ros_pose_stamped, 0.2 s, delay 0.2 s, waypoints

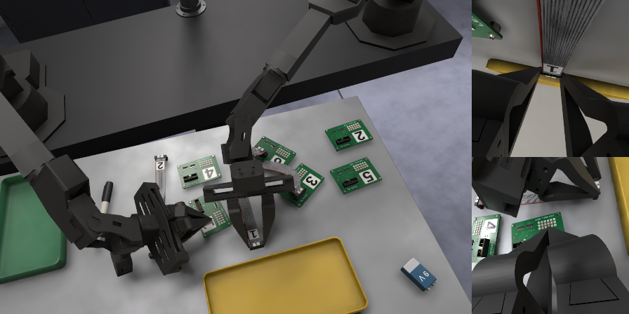R 473 -111 30, -15 72 -68, 98 18 -2, 0. L 529 -36 20, 79 -14 -60, 17 99 0, 24. Camera 762 -80 630, -55 8 -83, 27 96 -9
right_pose: {position: {x: 0.4733, y: -0.1115, z: 0.0297}, orientation: {x: -0.589, y: -0.702, z: -0.249, w: 0.313}}
right_gripper: {position: 0.0000}
left_pose: {position: {x: 0.5290, y: -0.0358, z: 0.0198}, orientation: {x: 0.075, y: 0.891, z: -0.040, w: 0.446}}
left_gripper: {position: 0.0242}

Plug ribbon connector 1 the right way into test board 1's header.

right_pose: {position: {x: 0.4751, y: -0.1133, z: 0.0268}, orientation: {x: -0.585, y: -0.705, z: -0.252, w: 0.310}}
left_pose: {position: {x: 0.5267, y: -0.0367, z: 0.0334}, orientation: {x: 0.082, y: 0.889, z: -0.038, w: 0.448}}
left_gripper: {position: 0.0143}
